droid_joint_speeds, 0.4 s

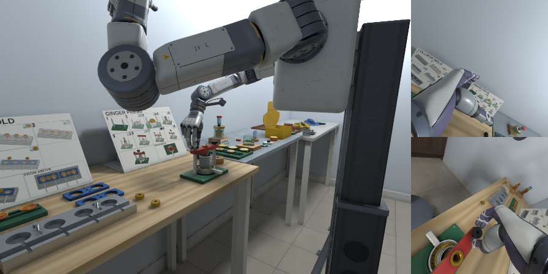R joints 82 41 -106 104 -73 42 132, 451 -66 148, 0 0 -100, -11 99 1, 31, tips 16 24 124, 24 69 125, 6 70 125, -10 43 56, -22 42 51. L joints 63 35 -14 117 63 -85 97, 553 137 605, 24 -91 -34, -95 -29 9, 96, tips 15 12 123, 21 -106 124, 4 -106 125, -13 -107 122, -28 -104 102. Torso joints 834. Base. Camera 2 779 368, 42 -89 -19, -90 -43 1

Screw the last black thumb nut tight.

[-0.18, -0.29, 0.30, -0.48, 0.43, 0.89, -1.32, 0.70, 0.000, 0.000, 0.000, 0.000, 0.000, 0.000, 0.000, 0.000, 0.000, 0.000, 0.000, 0.000, 0.000, 0.000, 0.000, -0.02, 0.00, 0.00, 0.00, 0.00, 0.01, -0.01, 0.00, 0.000, 0.000, 0.000, 0.000, 0.000, 0.000, 0.000, 0.000, 0.000, 0.000, 0.000, 0.000, 0.000, 0.000, 0.000, 0.003, 0.000, 0.000, 0.000]
